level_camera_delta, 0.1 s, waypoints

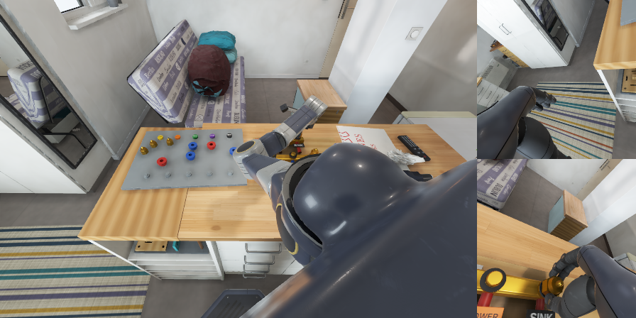R 286 559 665, 0 100 0, 35 0 94, 23, tips 15 30 124, 24 68 125, 7 67 125, -10 43 56, -22 42 51. L -508 485 -37, 0 100 0, 71 0 -71, 96, tips 15 12 123, 21 -106 124, 4 -106 125, -13 -107 122, -28 -104 102. Base. Head -45 48. Camera 1549, 0 74 67, 100 0 0

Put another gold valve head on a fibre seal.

R501500500500544499485t502514496i499492498m500493498r500500500l501500500 L501500499500500500500 B500500500 E504499
